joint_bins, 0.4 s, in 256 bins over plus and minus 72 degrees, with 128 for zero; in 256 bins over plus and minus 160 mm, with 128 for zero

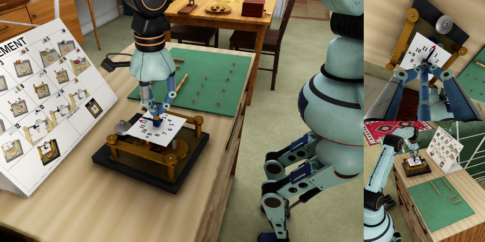R joints -46 43 61 -7 71 144, 436 447 147, 0 -1 -100, -10 -99 1, 0, tips 0 -7 148, 7 4 148, -7 4 148. Torso joints 268. Base. Camera 219 912 500, 25 -75 -61, -95 -31 -1

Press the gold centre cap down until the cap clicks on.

128 129 129 128 127 128 0 128 131 126 125 127 126 131 126 126 128 128 128 128
